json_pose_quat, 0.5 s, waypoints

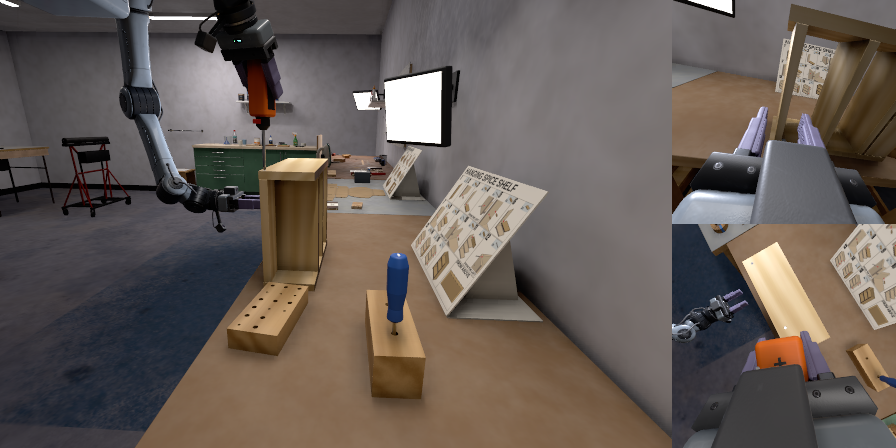R 427 -83 1297, 24 51 -83, 90 -44 0, 46. L 368 204 998, 99 -14 -1, -14 -99 0, 45. Base. Camera 519 -817 1227, 8 96 -28, 100 -8 2
{"right": {"position": [0.427, -0.083, 1.297], "rotation": [0.158, -0.810, -0.506, -0.250], "gripper": 0.046}, "left": {"position": [0.368, 0.204, 0.998], "rotation": [0.049, 0.707, -0.050, 0.703], "gripper": 0.045}, "base": [0.000, 0.000, 0.000]}

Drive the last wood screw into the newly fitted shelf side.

{"right": {"position": [0.426, -0.084, 1.291], "rotation": [0.153, -0.815, -0.498, -0.255], "gripper": 0.036}, "left": {"position": [0.367, 0.204, 0.998], "rotation": [0.049, 0.708, -0.050, 0.703]}}
